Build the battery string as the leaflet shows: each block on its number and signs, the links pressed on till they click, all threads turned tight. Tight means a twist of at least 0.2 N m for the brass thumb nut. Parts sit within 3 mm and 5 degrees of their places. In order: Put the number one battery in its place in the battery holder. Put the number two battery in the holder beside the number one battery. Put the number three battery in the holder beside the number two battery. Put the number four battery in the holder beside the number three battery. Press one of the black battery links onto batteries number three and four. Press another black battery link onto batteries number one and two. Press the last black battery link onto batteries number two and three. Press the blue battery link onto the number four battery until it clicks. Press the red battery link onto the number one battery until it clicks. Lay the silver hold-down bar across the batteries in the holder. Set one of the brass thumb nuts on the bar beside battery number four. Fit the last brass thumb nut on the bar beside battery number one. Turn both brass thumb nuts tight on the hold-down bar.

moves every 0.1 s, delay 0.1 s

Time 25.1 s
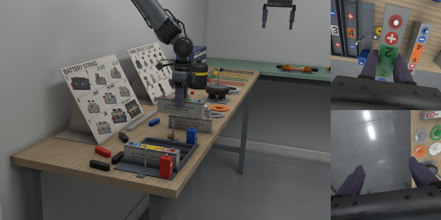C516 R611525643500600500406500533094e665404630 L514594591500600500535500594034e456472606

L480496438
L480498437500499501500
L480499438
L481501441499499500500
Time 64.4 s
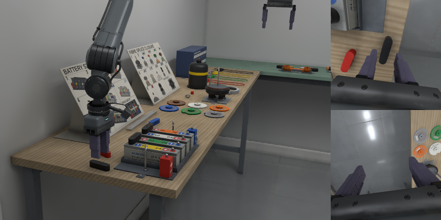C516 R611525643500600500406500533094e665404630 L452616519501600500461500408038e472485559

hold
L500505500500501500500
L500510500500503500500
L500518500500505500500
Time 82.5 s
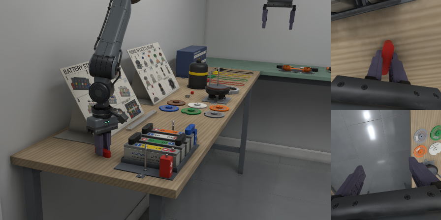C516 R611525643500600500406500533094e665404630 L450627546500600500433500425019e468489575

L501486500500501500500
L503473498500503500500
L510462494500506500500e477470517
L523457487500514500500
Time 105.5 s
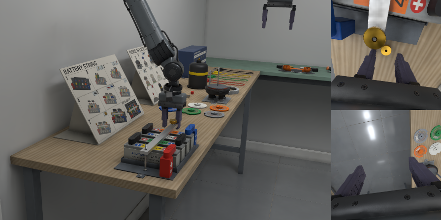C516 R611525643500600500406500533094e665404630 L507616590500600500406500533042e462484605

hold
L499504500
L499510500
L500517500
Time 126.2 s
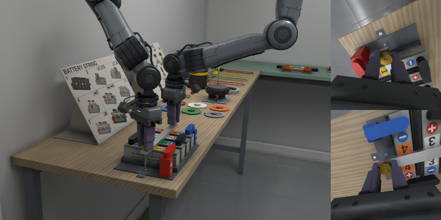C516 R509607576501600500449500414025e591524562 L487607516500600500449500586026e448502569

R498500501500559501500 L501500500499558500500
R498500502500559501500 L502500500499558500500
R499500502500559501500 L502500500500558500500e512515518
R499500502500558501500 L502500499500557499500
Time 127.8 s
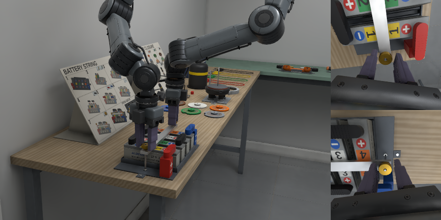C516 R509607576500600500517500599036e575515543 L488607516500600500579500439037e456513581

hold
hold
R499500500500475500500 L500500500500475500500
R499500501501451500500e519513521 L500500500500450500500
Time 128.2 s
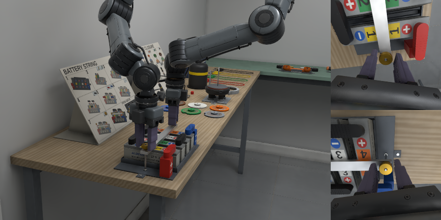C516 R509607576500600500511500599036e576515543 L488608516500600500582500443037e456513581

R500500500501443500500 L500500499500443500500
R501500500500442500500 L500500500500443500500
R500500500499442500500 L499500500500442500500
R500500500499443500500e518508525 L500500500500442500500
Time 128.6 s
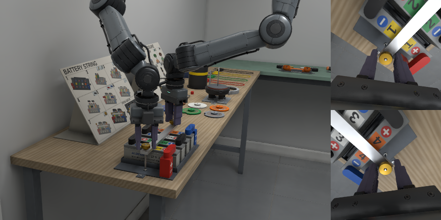C516 R509607576500600501430500571036e584521553 L487608516500600500596500528037e450506574

R500500499500443500500 L501499500500443500500
R500500500500443500500 L501499500500443500500
R499500500499443500500 L499500500500442500500
R500500500499443500500 L500500500500442500500e498487485
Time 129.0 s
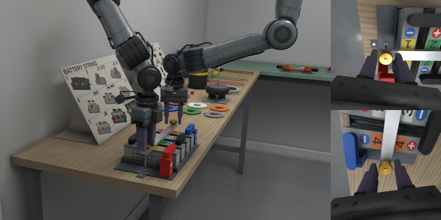C516 R509607576500600500400500490036e592524563 L488607516500600500539500592037e447499566

R500500500500443500500 L501500500500442500500
R500500500500443500500 L501500500500442500500
R499500500499443500500 L500499499500443500500
R500500500499442500500 L500499500500442500500e503485485
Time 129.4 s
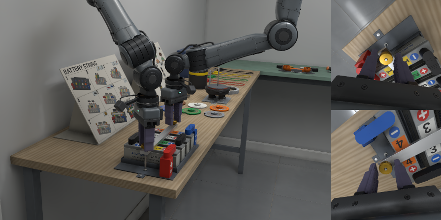C516 R509607576500600501445501416036e594525571 L488608516500600500452500588037e446492559

R500500500500442500500 L500500500500442500500
R499500500500443500500 L500500500500442500500
R499500500499443500500 L500500499500443500500
R500500499499442500500 L500500500500443500500e507487487
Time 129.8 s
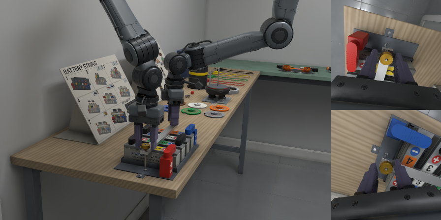C516 R509608576500600500532501405036e593524580 L488607516500600500401500517037e448485552

R501500500500443500500 L500500501500442500500e502495495
R500500500500443500500e491497513 L500500501500442500500e500498498
R500500500500443499500e497499502 L500500500500442500500e500500500
R500500499500443499500e500500498 L501499499500442500500e499502502
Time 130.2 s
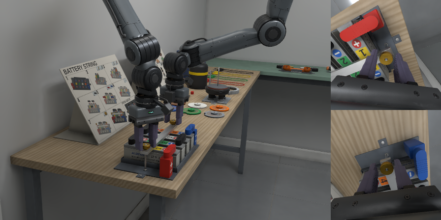C516 R509608576500600500594500466036e589522588 L488608516500600500425500434037e450481548

R500500500500442500500e500500500 L499500500500442500500e500500500
R500500500500446500476e500500501 L499500501500446500476e502497497
R500500500500467500500 L500500500500467500500
R500500500500489500500 L500500500500489500500
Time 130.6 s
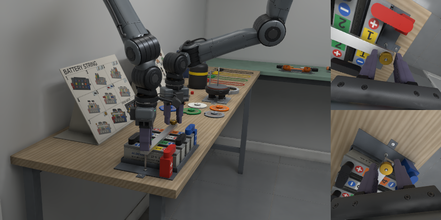C516 R509608576500600500590500545036e589522588 L488607516500600500497500400037e450481548

hold
hold
hold
hold
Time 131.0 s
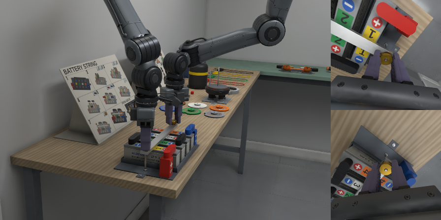C516 R509608576500600500588500548025e589522588 L487608516500600500501500400026e450481547

hold
R499500500500525500500 L501500500500525500500
R499500500500550500500 L501500500500550500500e492516515
R499500500500558501500 L501500500500558500500
R499500500500559501500 L501500500500559500500
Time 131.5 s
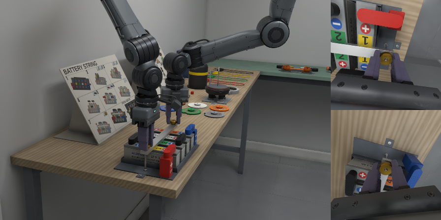C516 R509608576500600501600500491025e592524582 L487608516500600500445500417026e448486552

R499500500499559500500 L501500500500559500500e494518518
R499500500499559501500 L501500500500558500500
R499500500500559501500 L501500500499558500500
R498500500500559501500 L501500500499559500500
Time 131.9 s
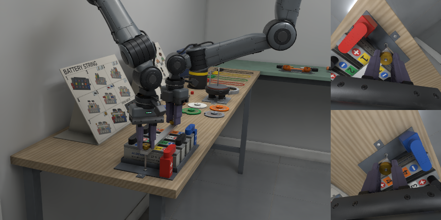C516 R509608576500600500564500423025e595525575 L487608516500600500402500480026e447491557

R498500500500559501500 L501500500500559499500e500517519
R498500500500559501500 L501500500500559499500
R498500500500559501500 L501500500499559500500
R498500501500559501500 L501500500499558500500e504517518
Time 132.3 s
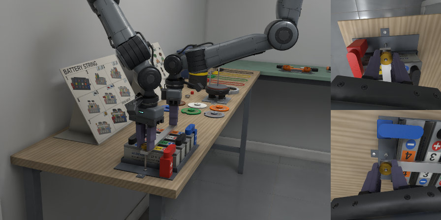C516 R509608576501600500480500402025e594524567 L487608516500600500423500564026e447498565

R498500501500559501500e486495474 L501500500500559499500
R498500501500559501500 L501500500500559499500
R498500501500559501500 L501500500500559499500
R498500501500559501500 L501500500499559500500e509516518
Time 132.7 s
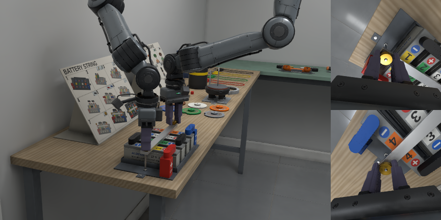C516 R509608576500600500411500454025e588522557 L487608516500600500502500600026e450505572

R499500502500559501500 L501500500499558500500
R499500502500559501500 L501500500500558500500
R499500501500559500500e481487479 L500500500500558500500e510510513
R500500501500559500500e490492489 L500500500499559500500e504505507
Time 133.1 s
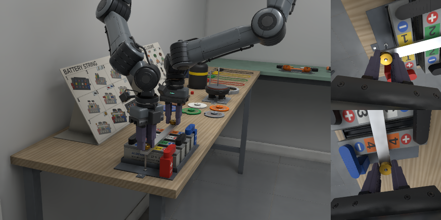C516 R509608576500600500414500551025e576516544 L487608516499600501586500551026e455512580

R500500501500559500500e498498497 L500500500499558500500e501501502
R500500501500559500500e500500500 L500500500500558500500e500500501
R500500501500558500500e500500499 L500500500500558500500e500501501
R500500501500554500510e500500500 L500500500500554500510e499500500
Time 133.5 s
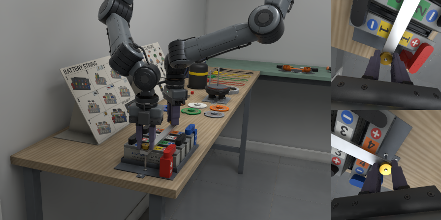C516 R509608576500600500476500597025e575515543 L487608516500600501597500475026e456512581

R500500501500534500500e501500501 L500500500500534500500
hold
hold
hold
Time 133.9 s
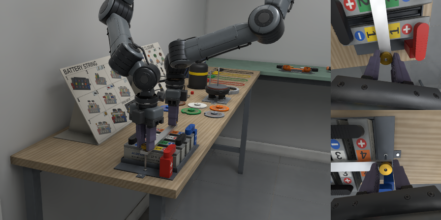C516 R509608576500600500517500599035e575515543 L487608516500600501579500439034e456513581

L500500500500500500500
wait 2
R500500500500475500500 L501500500500475500500
R500500500500450500500e520514520 L501500500500450500500
R501500500500443500500 L499500500500443500500
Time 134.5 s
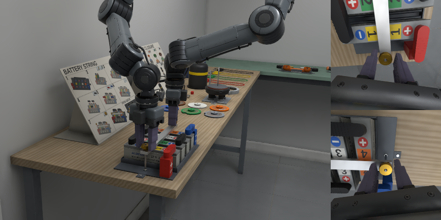C516 R508608576500600500501500600035e577516545 L488608516500600500588500452036e455512580

R500500500500443500500 L500500500500442500500
R499500499500443500500e520510526 L499500500500442500500
R500500499500442500500 L500500500500442500500
R501500500500442500500 L501500500500442500500
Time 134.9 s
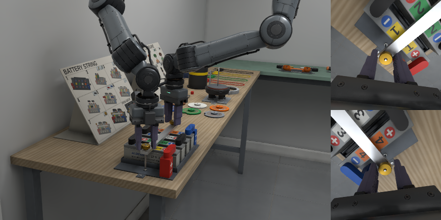C516 R508608576500600500423500564035e586522556 L487608516499600500592500538036e450505572

R499499500499443500500 L500499499500443500500
R500500500499443500500 L499499500500443500500
R500500500499443500500 L500500501500442500500e498486485
R500500500500443500500 L501500500501442500500
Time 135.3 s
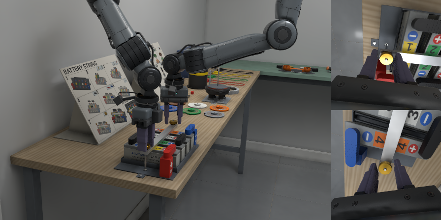C516 R509608576500600500402500479035e593524565 L487608516500600499528501596036e447497564

R499500500500443501500 L500500499500442500500
R500500500499442500500 L500499499500442500500
R500500500499443500500 L500500501500443500500e502486486
R500500500500443500500 L501500500500443500500
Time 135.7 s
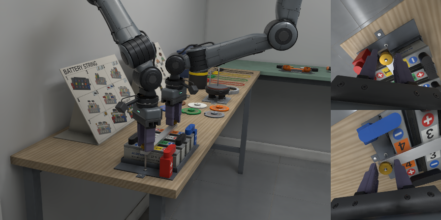C516 R509608576500600500456500410035e595525573 L488608516500600500442500581036e447490557

R500500500500442500500 L501500500500442500500
R499500500500443500500 L500499499500442500500
R499500499500443500500e486495524 L499500500500442500500e506487487
R500500500500443499500e487495519 L500500500500442500500e503495495
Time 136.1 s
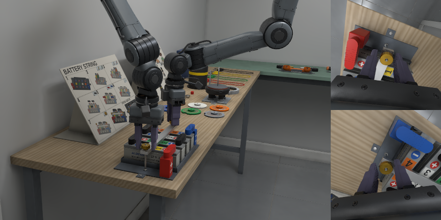C516 R509608576500600501542501409035e593524582 L488608516500600500400500506036e449483549

R500500501500442499500e492497510 L500500501500442500500e501498498
R500500499499442499500e497499503 L500500500500442500500e500500500
R500500500499443500500e500500499 L500500500500442500500e499502502
R500500500500443500500e502500498 L500500500500442500500e500500500
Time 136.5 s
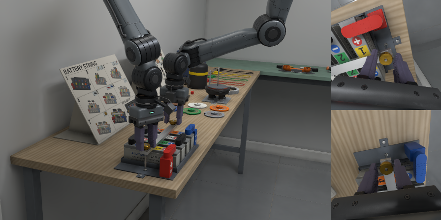C516 R509608576500600500597500476035e589522588 L488608516500600500433500426036e450481548

R500500499500446500477e501501498 L500500500500447500477e502497497
R500500499500466500500 L500500500500467500500
L500500500
hold
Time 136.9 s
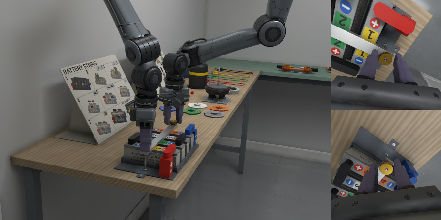C516 R509608576500600500588500547035e589522588 L488608516500600500500500400036e451481547

L500499499500500500500
R500500499500500500500
hold
hold
hold
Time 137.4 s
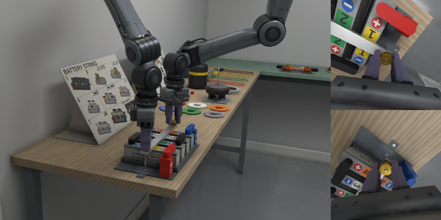C516 R509608576500600500588500548025e589522588 L488608516500600500501500400026e451481547

hold
L501499499
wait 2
R499500499500525500500 L501499499500525500500
R499500500500550500500 L501499499500550500500e491515515
R499500499500558500500 L501499499500557500500
R499500499500559500500 L501499499500558500500
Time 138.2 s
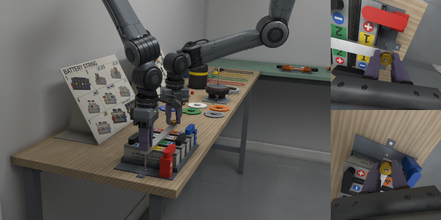C516 R509608576500600500599500513025e591523584 L488608516500600500464500407026e449484550

R499500499499559501500 L501499499500559499500e494517518
R499500499499558501500 L501499499499559499500
R498500500500558501500 L501499499499559500500
R498500500500559500500 L501499499500559500500e498517517
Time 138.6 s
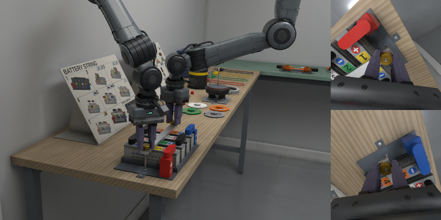C516 R509608576500600500572500431025e595524575 L487608516500600500405500469026e447491557

R498500500500559501500 L501499499500559499500
R498500500500559501500e494498477 L501499499500559499500
R498500500500559501500 L501499499500558500500
R498500501500559501500 L501499499499559500500e504516518
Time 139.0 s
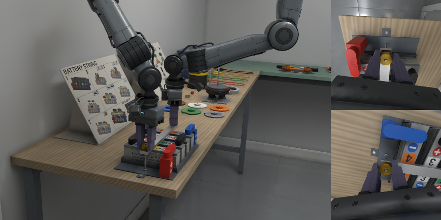C516 R509608576501600500491500400025e593524566 L487608516500600500417500555026e447498564

R498500501500559501500 L501499499499559500500
R498500501500559501500 L501499499499559499500
R498500501500559501500 L501499499499559499500e507516518
R498500502500559501500 L501499499500558500500
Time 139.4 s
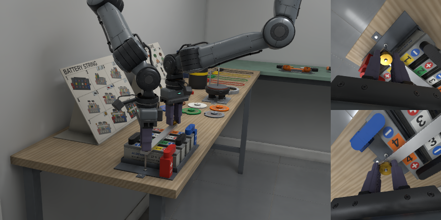C516 R509608576501600500417501445025e587522556 L487608516499600500491500600026e449504571

R499500502500559501500 L501499499500559500500
R499500502500559501500 L501499499499559500500e512516520
R499500502500559500500e484489483 L501499499499559500500e509512515
R500500501500559500500e493495493 L501499499499559500500e503504505
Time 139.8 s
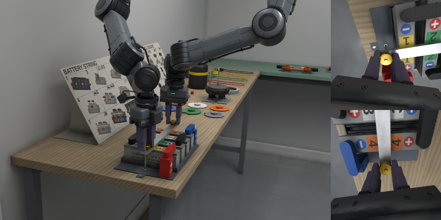C516 R509608576500600500405500531025e577516545 L487608516499600501572500569026e454511579

R500500501500559500500e499499499 L501499499499559500500e500501501
R500500501500558500500e500500500 L501499499499558500500e500500501
R500500501500558500500e501500500 L501499499499558500500e500500501
R500500501500554500510e500500500 L501499499500555500510e500500500
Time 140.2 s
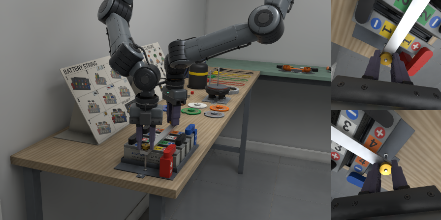C516 R509608576500600500465500594025e575515543 L487608516500600501599500487026e455512581

R500500501500533500500e500500500 L501499499500534500500
R500500501500511500500
L501499499500502500500
R500500499500500500500
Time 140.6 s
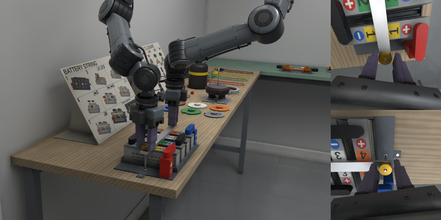C516 R509608576500600500517500599035e575515543 L488608516500600500579500439036e456513581

hold
hold
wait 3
L499501501
hold
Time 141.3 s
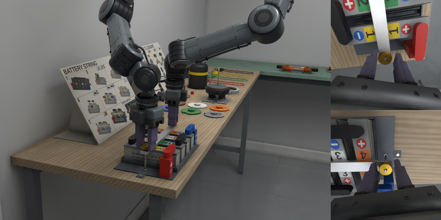C516 R509608576500600500517500599035e575515543 L488608516500600501579500439036e456513581

hold
hold
R500500500500475500500 L501500500499475500500
R500500500500450500500e520514521 L501500500499450500500
R501500500500443500500 L499499500500443500500
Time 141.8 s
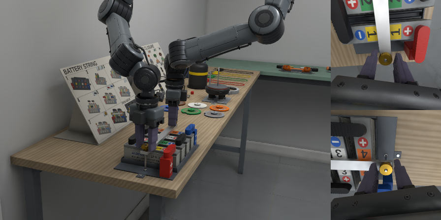C516 R508608576500600500501500600035e576516544 L488608516500600500588500452036e455512580

R500500500500443500500 L500499500501443500500
R499500500500442500500e521510526 L500500499500442500500
R500500500500442500500 L500500500500442500500
R501500501500443500500 L500500501500443500500
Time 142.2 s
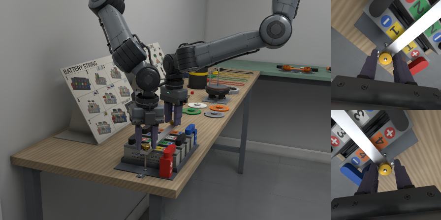C516 R508608576500600500423500564035e586522556 L488608516500600500592500538036e449505572

R499499500499443500500 L500500499500443500500
R500500500499443500500 L500500499500442500500
R500500500499443500500 L500499500500442500500e499486484
R500500499500443500500 L501499500500443500500
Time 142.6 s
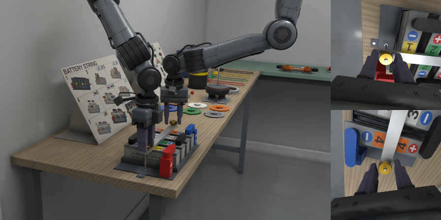C516 R509608576500600500405501469035e593524567 L488608516500600500517500599036e447496562

R499500500500443501500 L500500500500443500500
R500500500499443500500 L500500500500442500500
R500500500499443500500 L500500500500442500500e503486485
R499500500500442500500 L500500500500442500500
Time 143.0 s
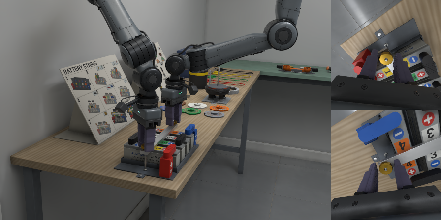C516 R509608576500600500455500411035e594524573 L488608516500600500443500582036e447490557

R500500500500442500500 L501500500500442500500
R499499500500443500500 L500499500500442500500
R500500499500443499500e487495523 L500499500500443500500e505489489
R500500500500443499500e487495520 L500500500500443500500e502497497
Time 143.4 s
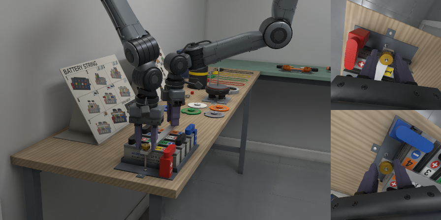C516 R509608576500600501541501409035e592523582 L488608516500600500400500506036e450483549

R500500501499447500477e494498508 L500500501500447500477e499502501
R501500499499468500500 L500500499500467500500
R501500499500490500500 L500500499500489500500
Le499502502
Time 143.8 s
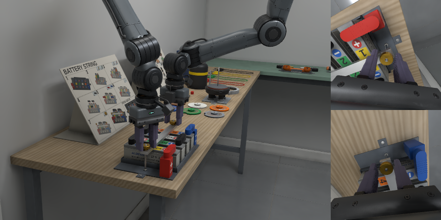C516 R509608576500600500591500459035e589522588 L488608516500600500421500439036e450482548

L500500501
hold
hold
hold
R499500500500525500500 L500500501500525500500
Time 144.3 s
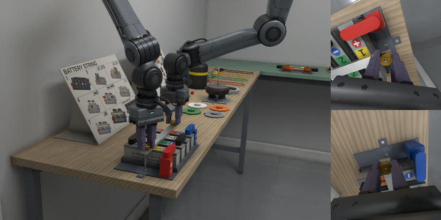C516 R509608576500600500592500461025e589522588 L488608516500600500422500438026e450483549

R499500500500550500500 L500500501500550500500
R499500500500557500500 L500500501500557500500
R499500500499558500500 L501500501500558500500e494518518
R499500500499559501500 L501500502500559499500
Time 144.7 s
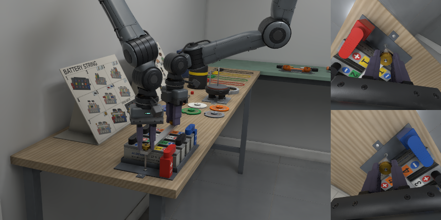C516 R509608576500600501554500416025e593524581 L487608516500600500400500492026e448487553

R499500500500559501500 L501500502500559499500
R499500500500559500500 L502500501500559499500
R499500500499559500500 L502500501500559499500e501518518
R499500500499558501500 L502500501500558499500
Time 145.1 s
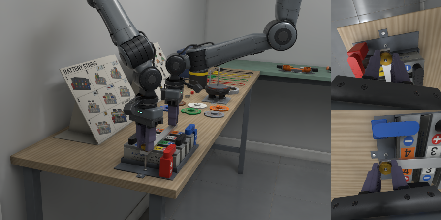C516 R509608576500600500468501405025e594525572 L487608516499600499431500573026e447494561

R499500500500558501500 L502500501500558499500
R499500500500559501500 L502500501500559499500
R499500500500559501500 L502500500500559499500e506517518
R499500501499559501500 L502500500500559499500
